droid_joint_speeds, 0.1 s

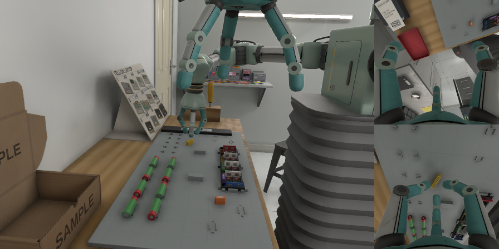R joints 89 35 -98 97 -124 97 58, 526 -180 62, 4 -2 -100, -91 42 -5, 30, tips 0 -23 147, 20 11 147, -20 11 147. L joints 136 64 -112 95 -121 138 -102, 424 424 334, 0 0 -100, 17 -99 0, 142, tips 0 82 147, 71 -41 147, -71 -41 147. Torso joints 387. Base. Camera 450 828 376, 9 -96 -27, -99 -10 3

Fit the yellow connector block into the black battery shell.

[-0.06, -0.02, -0.01, -0.03, -0.03, -0.04, 0.06, 0.79, 0.000, 0.000, 0.000, 0.000, 0.000, 0.000, 0.000, 0.000, 0.000, 0.00, 0.00, 0.00, 0.00, 0.00, 0.00, 0.00, 0.00, 0.000, 0.000, 0.000, 0.000, 0.000, 0.000, 0.000, 0.000, 0.000, 0.000, 0.000, 0.000, 0.00]
